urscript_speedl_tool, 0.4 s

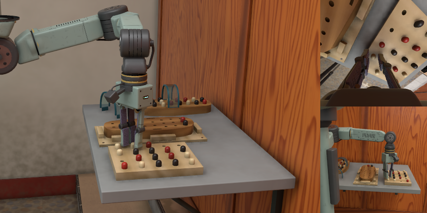R -55 423 1108, 0 100 -1, 71 -1 -71, 24. Camera 465, 1 29 96, 100 -3 0

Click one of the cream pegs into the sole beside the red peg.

speedl(in_tool([0.000, 0.000, 0.003, 0.00, 0.00, 0.02]), a=5)
rq_move(255)
